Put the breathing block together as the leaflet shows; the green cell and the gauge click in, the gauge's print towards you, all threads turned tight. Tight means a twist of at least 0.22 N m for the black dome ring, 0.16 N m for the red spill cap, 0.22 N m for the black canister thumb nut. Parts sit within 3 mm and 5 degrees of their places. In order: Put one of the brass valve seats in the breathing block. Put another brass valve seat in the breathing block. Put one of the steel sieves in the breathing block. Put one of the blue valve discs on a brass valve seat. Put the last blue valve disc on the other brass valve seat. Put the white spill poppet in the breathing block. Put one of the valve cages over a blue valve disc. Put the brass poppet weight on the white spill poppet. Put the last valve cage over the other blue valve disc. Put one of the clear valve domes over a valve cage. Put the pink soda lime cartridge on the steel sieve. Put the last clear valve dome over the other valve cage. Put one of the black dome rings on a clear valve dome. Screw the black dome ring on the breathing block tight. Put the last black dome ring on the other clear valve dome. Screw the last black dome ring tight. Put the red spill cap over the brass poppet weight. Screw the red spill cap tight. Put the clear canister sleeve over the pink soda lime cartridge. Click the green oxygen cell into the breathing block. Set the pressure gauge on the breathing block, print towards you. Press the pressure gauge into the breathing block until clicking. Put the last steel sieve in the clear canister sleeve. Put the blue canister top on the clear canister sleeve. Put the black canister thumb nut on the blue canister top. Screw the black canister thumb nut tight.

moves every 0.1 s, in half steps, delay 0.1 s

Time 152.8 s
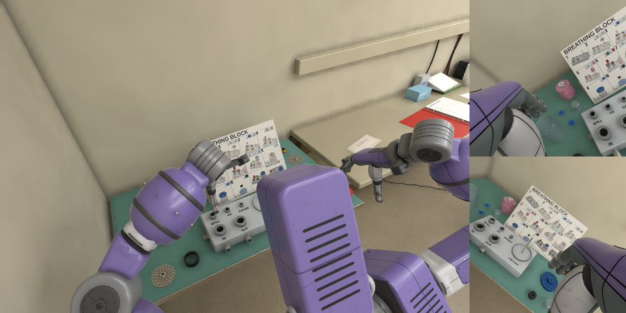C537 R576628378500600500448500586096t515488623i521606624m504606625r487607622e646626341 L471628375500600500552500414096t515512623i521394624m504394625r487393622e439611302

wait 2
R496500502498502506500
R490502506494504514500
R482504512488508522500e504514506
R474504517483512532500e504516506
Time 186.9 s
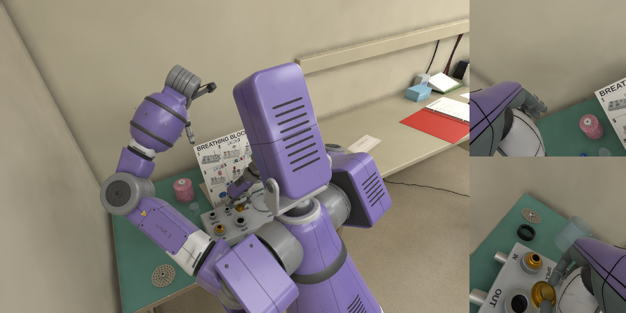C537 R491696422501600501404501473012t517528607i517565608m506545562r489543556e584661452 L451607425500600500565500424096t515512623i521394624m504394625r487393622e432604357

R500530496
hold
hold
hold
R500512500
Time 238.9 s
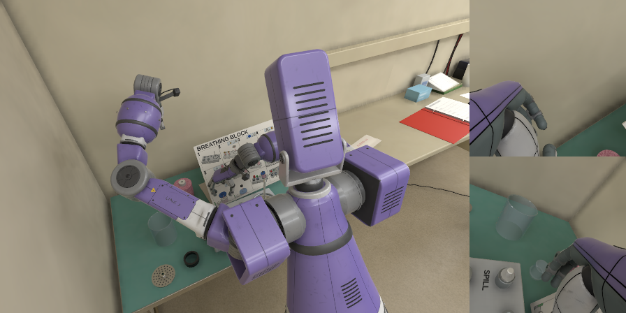C537 R477692443495600501401495510048t515515624i524578626m506579625r490541566e572642464 L423622462500600500542500409012t517472606i517434608m506457574r490459566e428611375

R576512585500466498500e582488502
R580514582500466498500
R582510576500466498500
R587516570500464498500
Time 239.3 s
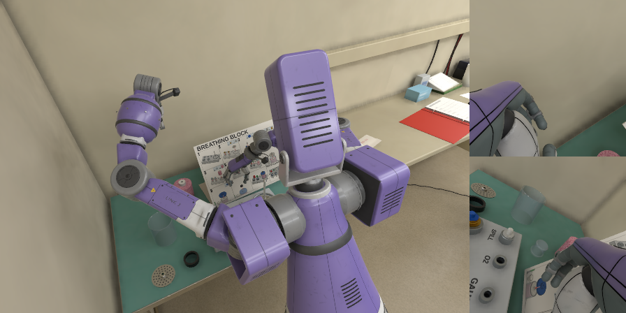C537 R492695460496600500401496487049t515515624i524578626m506579625r490541566e590641464 L423621462500600501542501409012t517472606i517434608m506457574r490459566e428611375

R593514564500464498500
R597514554500466498500
R603512544502466498500e554506485
R605512534502464500500e552502485
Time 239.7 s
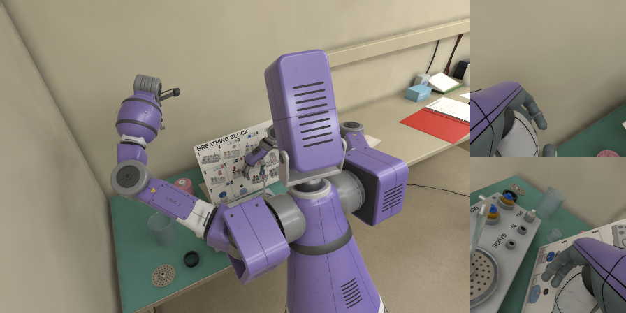C537 R512697473498600499407497464049t515515624i524578626m506579625r490541566e602644462 L423622462500600500542500409012t517472606i517434608m506457574r490459566e428611375

R609512526500464498500e552502483
R612514516500464498500e552502481
R610512508502466498500
R612512500502466498500
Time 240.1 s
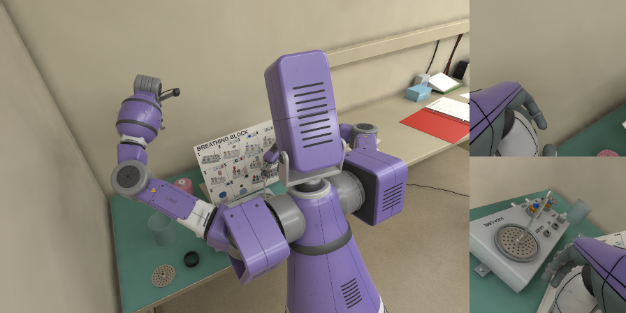C537 R534700478498600499419498442049t515515624i524578626m506579625r490541566e614645458 L423622462500600500542500409012t517472606i517434608m506457574r490459566e428611375

R612512492500466498500
R612512488500466498500
R612512486502466498500
R614512484502464498500e547486469
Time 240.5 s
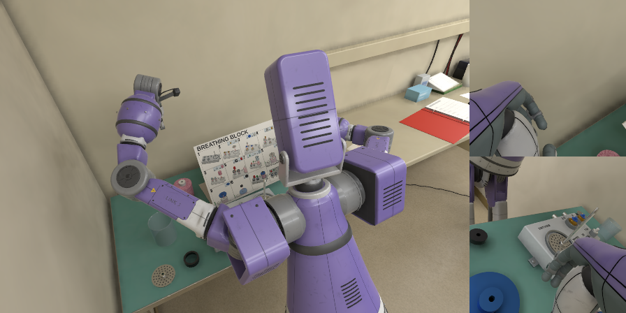C537 R557702477498600499435498424049t515515624i524578626m506579625r490541566e625645453 L423622462500600500542500409012t517472606i517434608m506457574r490459566e428611375

R612512484500464498500
R608514486500466498500
R600522486500468496500
R578530490502472496500
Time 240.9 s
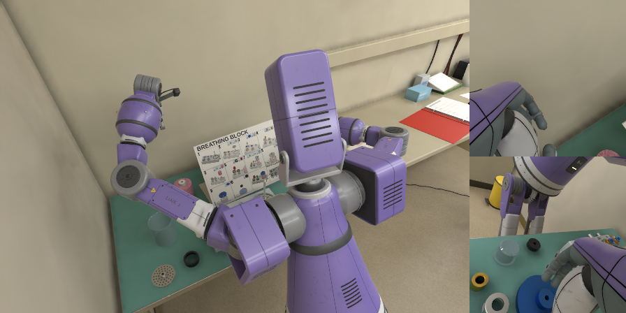C537 R580705474499600500455499411049t515515624i524578626m506579625r490541566e634642446 L423622462500600500542500409012t517472606i517434608m506457574r490459566e428611375

R544540495502480498500
R516538498500488500500
hold
hold
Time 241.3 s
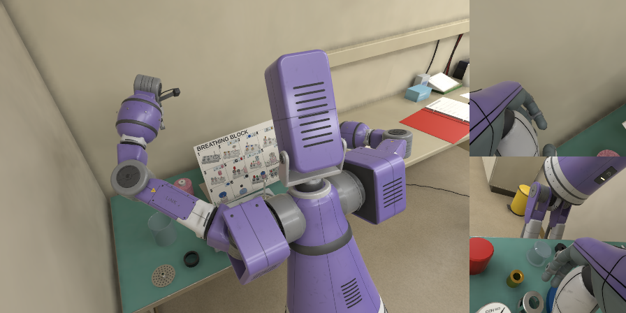C537 R588712473499600500466500406049t515515624i524578626m506579625r490541566e637644443 L423622462500600500542500409012t517472606i517434608m506457574r490459566e428611375

R498500500
hold
hold
R500510498500500498500
R500522496
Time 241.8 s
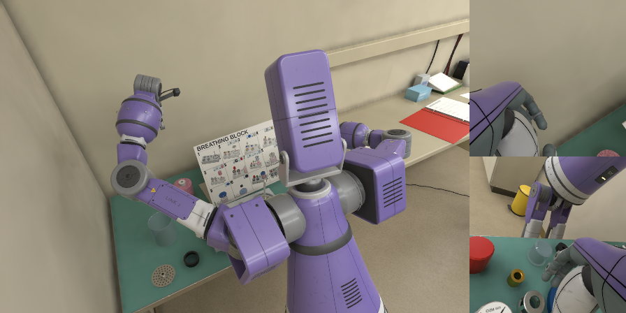C537 R588712473499600500466500406049t515515624i524578626m506579625r490541566e637644444 L423622462500600500542500409012t517472606i517434608m506457574r490459566e428611375

R500532498
R500536498
R500536500
R500530500
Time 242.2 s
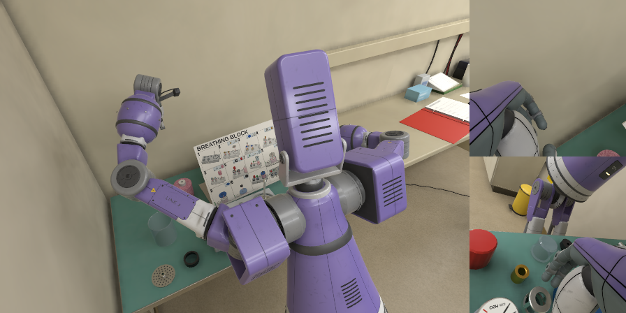C537 R588718472500600500466500406049t515515624i524578626m506579625r490541566e636646444 L423622462500600500542500409012t517472606i517434608m506457574r490459566e428611375

R500516500
R500504500502500498500
R500500500
Rt500506500i500494500m500495500
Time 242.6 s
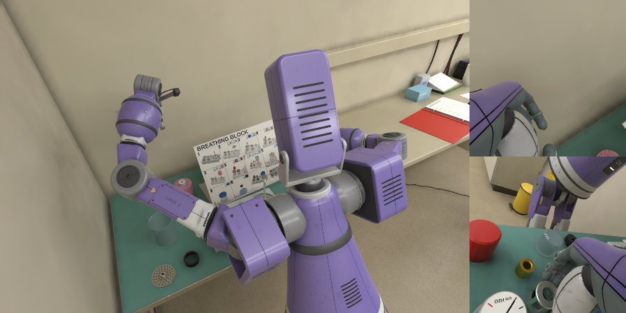C537 R588722472501600500466500406049t515515624i524578626m506579625r490541566e635647445 L423622462500600500542500409012t517472606i517434608m506457574r490459566e428611375

Rt500512500i500488500m500489500
Rt500504500i500499500m500499500
Rt501508499i500497499m500497499r500500498
Rt501511498i499495499m500495499r500500497
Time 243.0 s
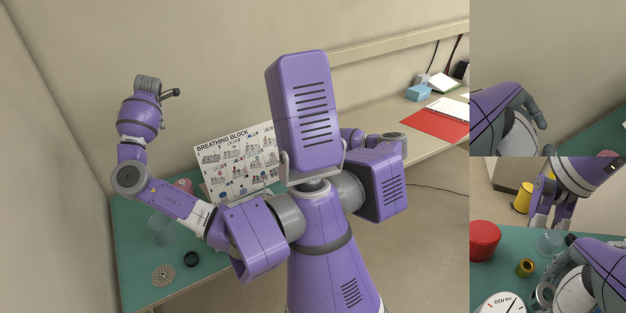C537 R588722472501600501466501406033t515523624i524571626m506572625r490541566e635647445 L423622462500600500542500409012t517472606i517434608m506457574r490459566e428611375

Rt501512498m500493499r500500497
Rt501508498i499494499r500500497
Rt501509498i500493499m500496499r500500497
R500488500r500500497
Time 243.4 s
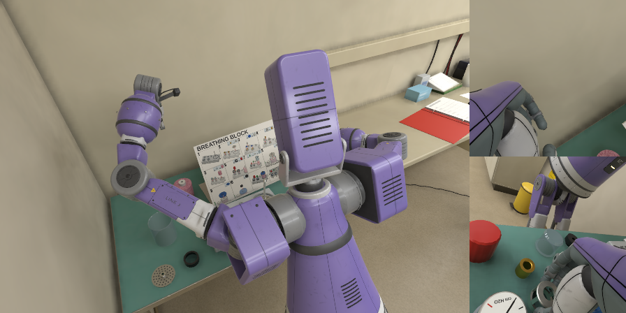C537 R588722472501600501466501406028t515527624i523571625m506569625r490541562e635647445 L423622462500600500542500409012t517472606i517434608m506457574r490459566e428611375

R498468500500502502500r500500497
R480450502500506502500t501510498r500501497e504478502
R454442505500510500500
R426450507500512498500
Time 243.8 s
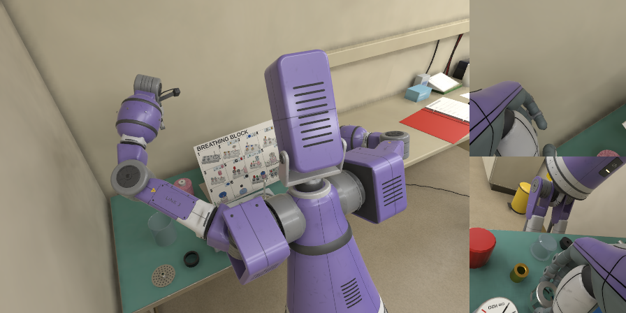C537 R587716472500600501465501407028t515526624i524570626m506569625r490541558e636645444 L423622462500600500542500409012t517472606i517434608m506457574r490459566e428611375

R404464510500512500500r500501498
R394478510498512500500i499494499m500494499
R390482512498512500500
R390482510500512500500
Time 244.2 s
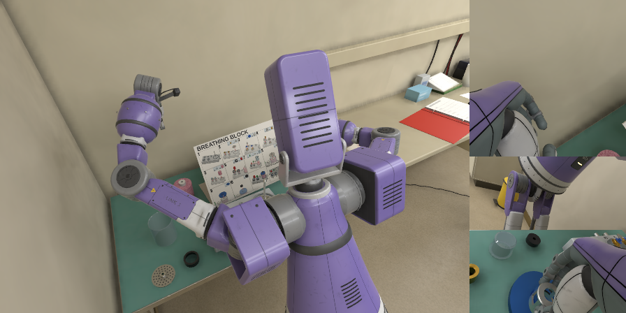C537 R569708474501600500457501410024t515529624i524568625m506568625r490542556e628645451 L423622462500600500542500409012t517472606i517434608m506457574r490459566e428611375

R390482506502512502500t500509498e435502535
R390482498502514502500e437498531
R390480488500514502500t500508499i499496499e437498527
R395482474500512500500t500507499m500496499e442500521
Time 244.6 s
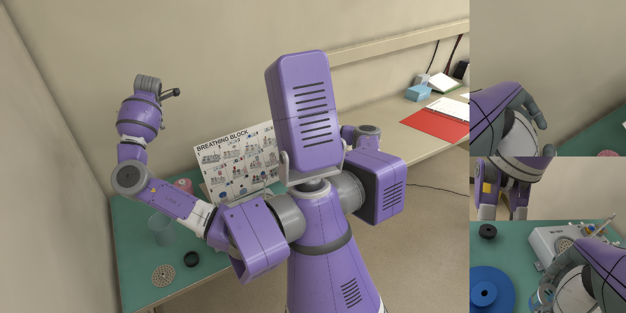C537 R546704475501600500449501414024t515529624i524567625m506568625r490543556e614646458 L423621462500600500542500409012t517472606i517434608m506457574r490459566e428611375

R399480462500512500500t500506499i500497499m500497499e446500517
R405480448500512500500t500504499i500498499m500498499r500500501e452500515
R409478438500514502500t500502499r500500502e458498511
R419480428500514502500t500501500i500499500m500499500r500499503e464496509
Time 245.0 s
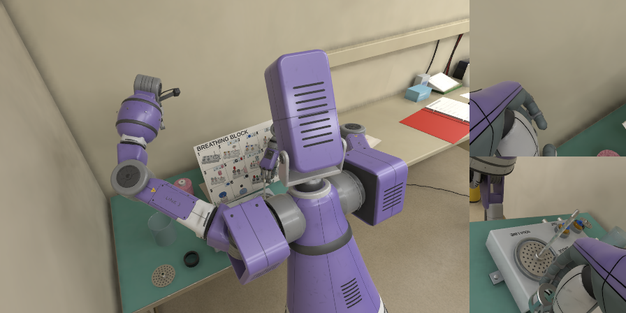C537 R525700467502600500441501419024t515528624i524567625m506568625r490543556e603646462 L423622462500600500542500409012t517472606i517434608m506457574r490459566e428611375

R424480417500512502500t500504499i500498500m500498499r500499503e466494507
R436484411500512500500t500508498i500496499m500496498r500500501e466496507
R440482407500512502500r500501499e466492507
R442482405500514502500i499495499m500495499r500501498
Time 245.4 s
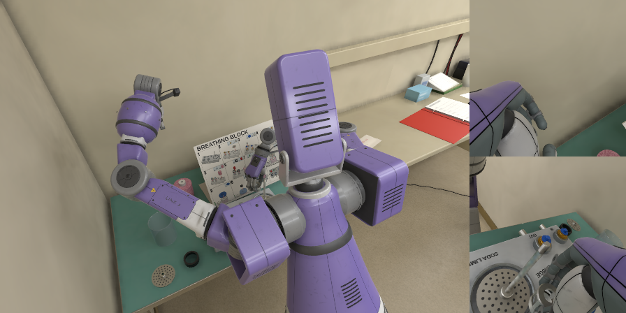C537 R510696451501600500434501425024t515528624i524567625m506568625r490542559e595645463 L423622462500600500542500409012t517472606i517434608m506457574r490459566e428611375

R444482407500514500500t501509498r500501498
R444482405498512500500i499495499m499495499
R448486411498512500500
R459496429500510502500t500504499r500500499
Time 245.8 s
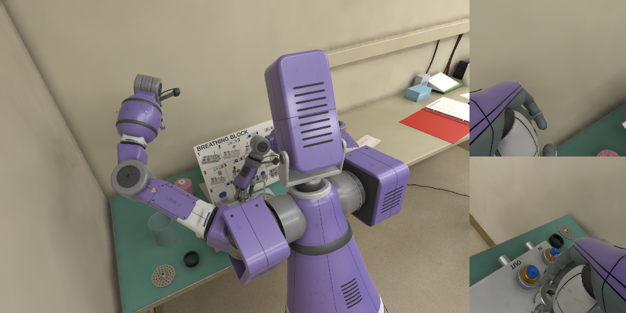C537 R498693432501600501428501431019t515531623i523565625m506566625r490543557e585643465 L423622462500600500542500409012t517472606i517434608m506457574r490459566e428611375

R473512451500508502500t500502500i500499500m500498499e466498499
R488518476t499500500r500499501
R496514492t499499500i500501500r500499503
Rm501499500r500499504
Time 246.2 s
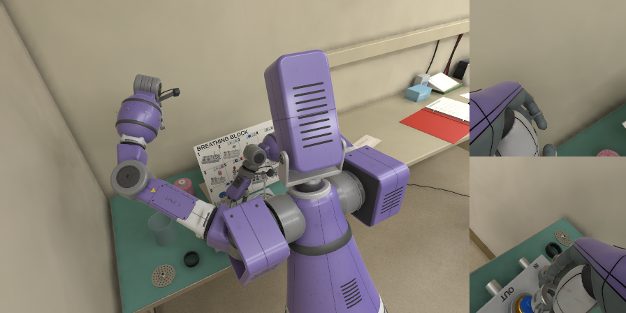C537 R492694421501600500424501435019t515531624i523564625m506566624r490543556e577642464 L423622462500600500542500409012t517472606i517434608m506457574r490459566e428611375

R500500500m501500500r500499504
Rt500500501
R502506498494502502500t500499500r500499502
R506516494486502504500i500501500r500499502
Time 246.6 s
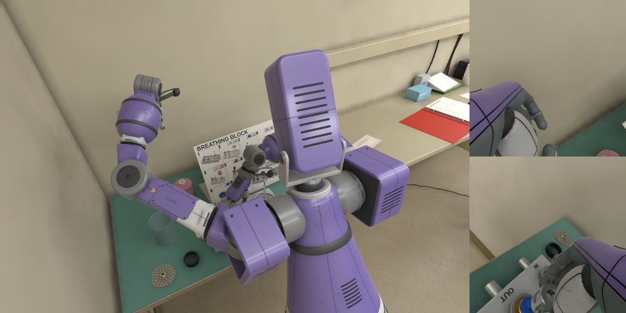C537 R492695420501600500424501435021t515529624i524565625m507566625r490541561e577643464 L423622462500600500542500409012t517472606i517434608m506457574r490459566e428611375

R508528494484500506500i500500501
R506534496490500504500r500500502
R504536496496500502500t500501500i500499500
R502534498
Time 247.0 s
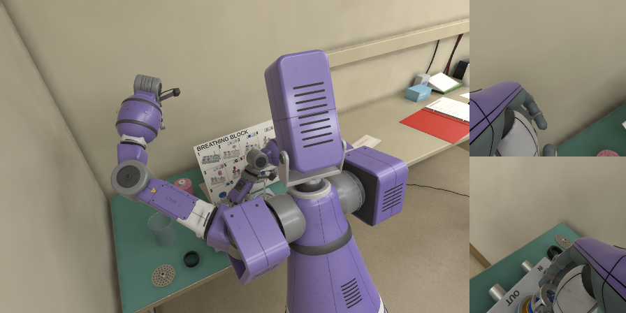C537 R493699419498600492424493436022t515528624i524566626m507566625r490540563e581649463 L423622462500600500542500409012t517472606i517434608m506457574r490459566e428611375

R500524500
R500512500
hold
hold
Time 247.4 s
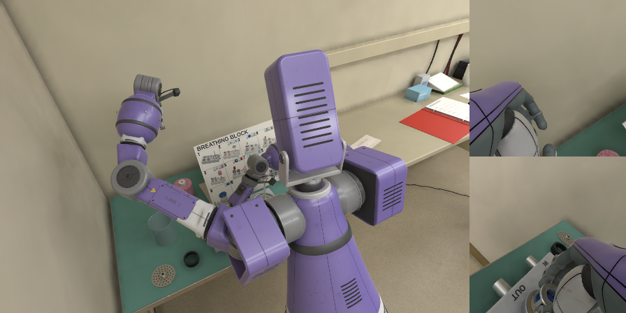C537 R493704419497600491424492436022t515529624i524565625m507566624r490541564e581652463 L423622462500600500542500409012t517472606i517434608m506457574r490459566e428611375

Rt500499500i500502500m500501500
Rt500493501i500507501m500506501r500500501
Rt500487501i500512501m500512501r500500502
Rt500487500i500512500m500512501
hold
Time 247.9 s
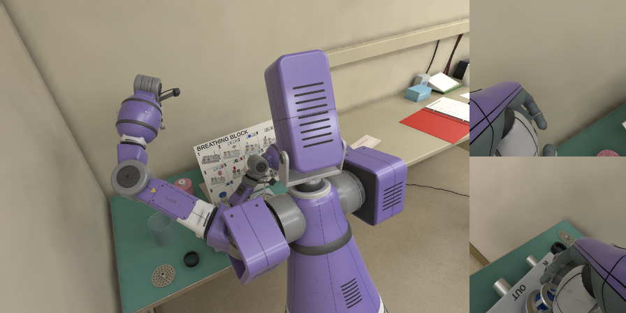C537 R493704419497600491424492436040t515520625i524574626m507575625r490541565e581652463 L423622462500600500542500409012t517472606i517434608m506457574r490459566e428611375

hold
hold
hold
R500488500
R500468500
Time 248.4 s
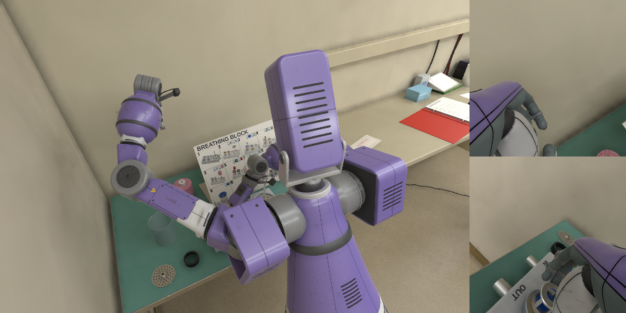C537 R493704419497600491424492436050t515514624i524580625m507580626r490541566e581652463 L423622462500600500542500409012t517472606i517434608m506457574r490459566e428611375

R514454508500494500500t500505500i500495500m500495500
R542456517500486500500e536472505
R571468531502476500500t500501500i500499500m500499500e558478503
R589486536502468500500t501505500i500498500m500498499r500500499e570490497
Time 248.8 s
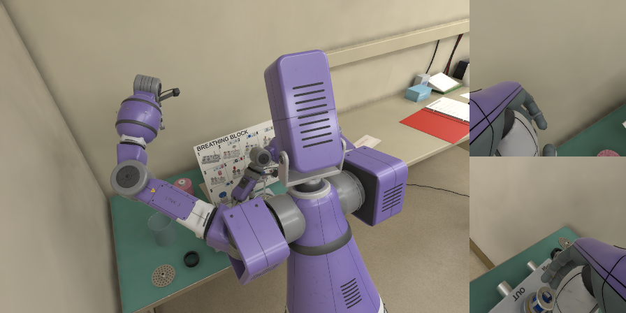C537 R498696421498600492428492431042t515518624i524575626m507575626r490541566e584648464 L422622462500600500542500409012t517472606i517434608m506457574r490459566e428611375

R597498542502462498500t500501500m500499500r500499500e572498493
R599500542502462498500t500502500m500498500e570498489
R599502540502462498500t500499500r500500501e566496487
R599502540502462498500e562494485
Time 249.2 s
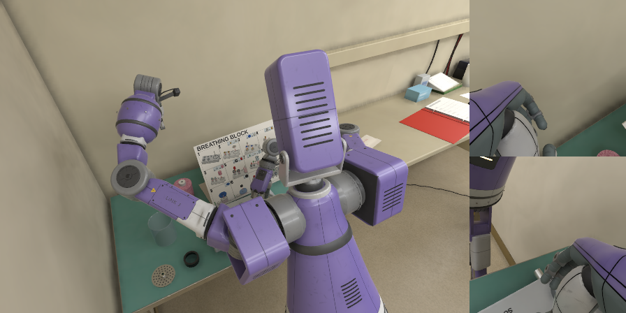C537 R518695430500600493447494415039t515520624i524574625m507574625r490540566e599646462 L423622462500600500542500409012t517472606i517434608m506457574r490459566e428611375

R601502542502460498500e558492485
R599500542502462500500e554490483
R599500542502462500500e552490481
R599500544502462500500e548488479
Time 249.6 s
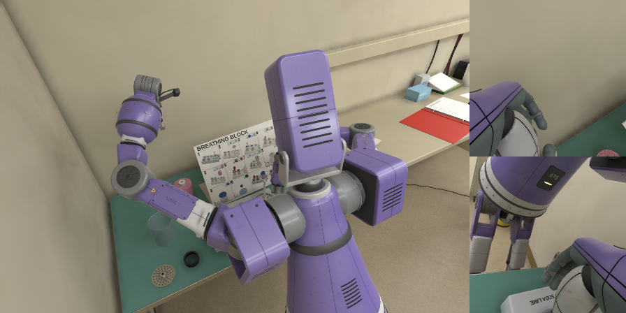C537 R538695438501600495472495404040t515519624i524574625m507574625r490540566e612645459 L423622462500600500542500409012t517472606i517434608m506457574r490459566e428611375

R599502542502460498500e546488479
R601502542502460498500
R601502542504462498500
R601502544504462500500
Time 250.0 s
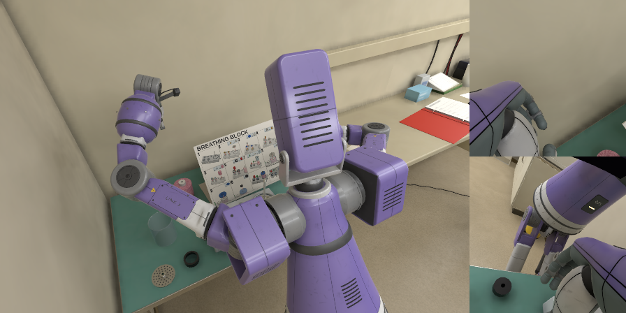C537 R558695447501600496499496400040t515519624i524574625m507574625r490540566e622643455 L423622462500600500542500409012t517472606i517434608m506457574r490459566e428611375

R601502544502460500500
R603502544502460500500
R599508542502462500500
R597520540502462500500
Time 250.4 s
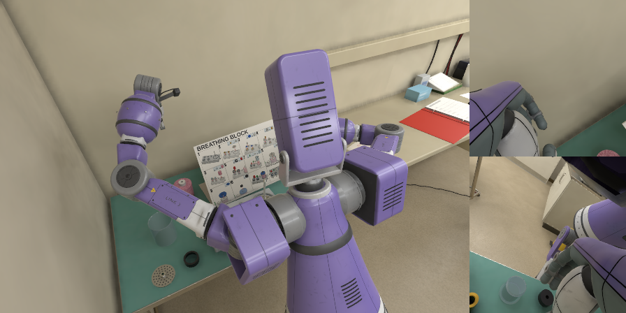C537 R578695456500600498526498403040t515519624i524574625m507574625r490540566e631641449 L423622462500600500542500409012t517472606i517434608m506457574r490459566e428611375

R583542534502462500500e526496479
R565566527504462500500
R540576517502466500500
R518566508502476500500
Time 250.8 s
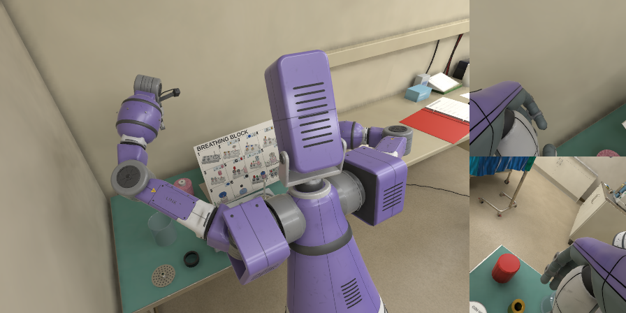C537 R594705462500600500550500413040t515519624i524574625m507574625r490540566e637641444 L423622462500600500542500409012t517472606i517434608m506457574r490459566e428611375

R506546504502486500500
R502522502502494498500
hold
hold
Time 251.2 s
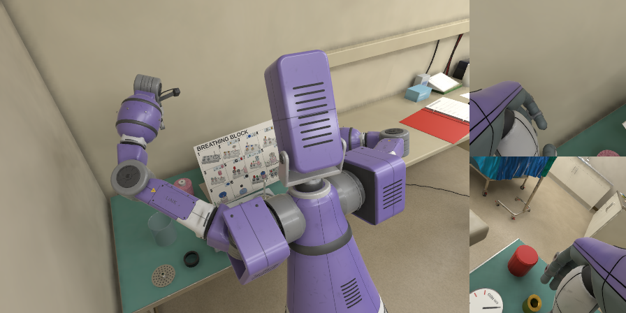C537 R595713463500600500558500418040t515519624i524574625m507574625r490540566e636643445 L423622462500600500542500409012t517472606i517434608m506457574r490459566e428611375

hold
R500510496
R502522494
R502532494
R500538496
